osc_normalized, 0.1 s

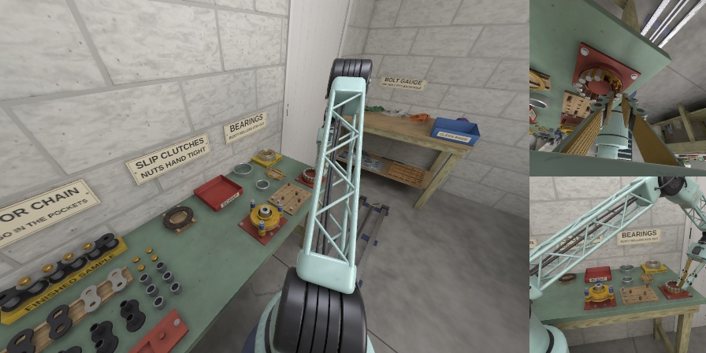R 325 -704 68, -25 59 -77, -92 -39 0, 21. Base. Camera 36 144 670, 51 -60 -61, -76 -65 0

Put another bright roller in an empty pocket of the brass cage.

[-0.002, 0.002, 0.024, 0.000, 0.000, 0.000, 0.76, 0.000, 0.000, 0.000]
